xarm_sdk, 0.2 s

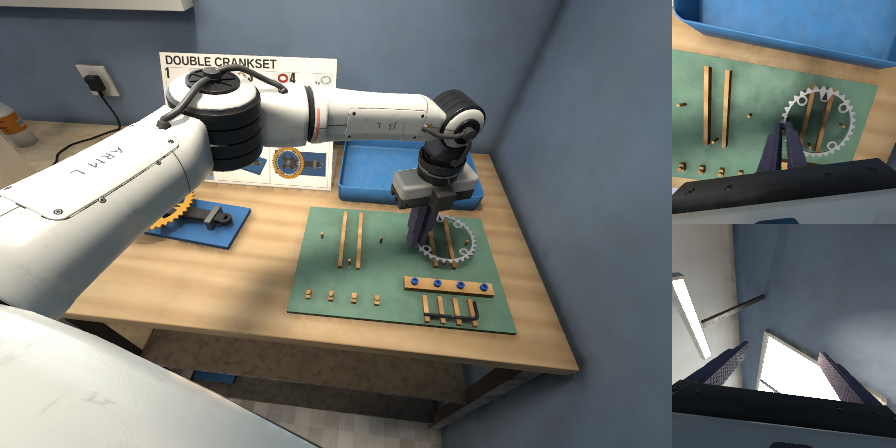R 385 -15 1883, 63 71 32, 44 2 -90, 128. L 549 21 903, 0 0 -100, 57 -82 0, 8. Base. Head 22 48. Camera 143 30 1358, 62 26 -74, 38 -92 0
right.set_servo_cartesian([385.2, -14.8, 1882.8, -70.3, -17.4, -47.8])
right.set_gripper_position(850)
left.set_servo_cartesian([548.8, 21.5, 902.6, 179.8, 0.0, 34.6])
left.set_gripper_position(55)
base.move(0.0, 0.0, 0.0)
head.move(22.4, 47.9)

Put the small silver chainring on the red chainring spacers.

right.set_servo_cartesian([384.6, -14.9, 1882.9, -70.2, -17.4, -47.8])
left.set_servo_cartesian([547.4, 32.6, 939.7, 179.8, 0.0, 34.3])
left.set_gripper_position(0)
